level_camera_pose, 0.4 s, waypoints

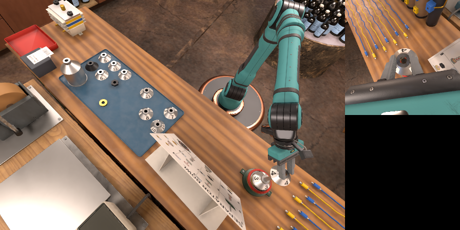R 459 640 119, 31 71 -63, -90 0 -43, 30. Base. Camera 874, 7 88 46, 100 -8 0
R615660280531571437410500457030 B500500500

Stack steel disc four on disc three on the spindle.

R615677279528577442410500457000
